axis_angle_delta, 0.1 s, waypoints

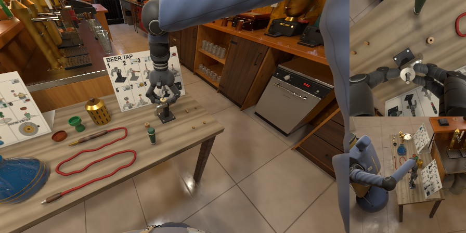R 666 78 113, 0 0 -100, 9 100 0, 27, tips 0 -28 159, 15 22 160, -15 21 161. Head 2 45. Camera 137 1 539, 71 3 -71, 4 -100 0

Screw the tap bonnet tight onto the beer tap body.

position: 0.0 -0.1 0.0; rotation: 0.01 0.03 -1.00 0.2; gripper: 3.0; thumb: 0.0 0.1 0.0; index: 0.0 0.2 0.0; middle: 0.0 0.4 0.0
head: 0.4 0.2
